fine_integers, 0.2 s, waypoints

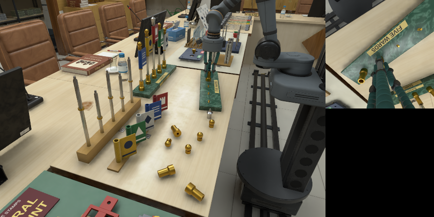R 464 41 61, 0 -1 -100, -24 97 -1, 22. Base. Camera 305 1204 535, 29 -81 -52, -94 -35 0
46443,4084,6143,3859,-31172,145,2188,0,0,0

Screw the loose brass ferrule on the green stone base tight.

46349,4050,6143,4932,-30937,176,3597,1,-16,-1
